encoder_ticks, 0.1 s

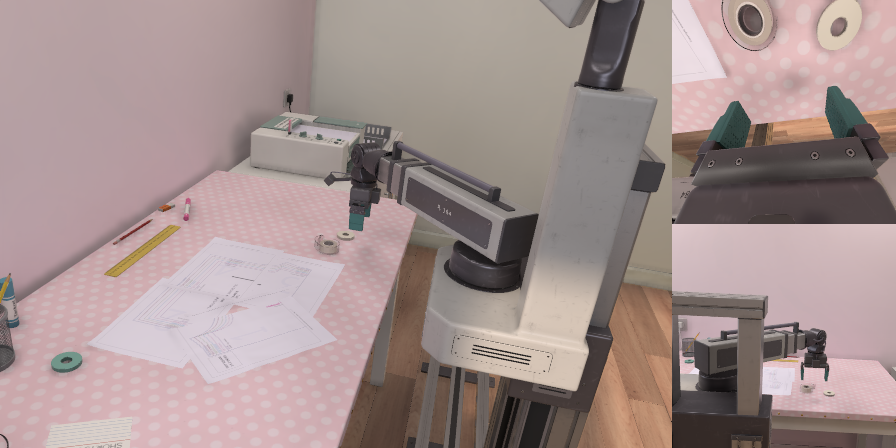R joints 47 37 37 0 -90 -47, 375 -345 101, 0 0 -100, 0 -100 0, 94. Torso joints 574. Camera 144 1109 724, 18 -90 -40, -97 -23 8
2579,37,37,2048,1024,1517,94,574

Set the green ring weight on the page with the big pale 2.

2579,37,37,2048,1024,1517,94,546
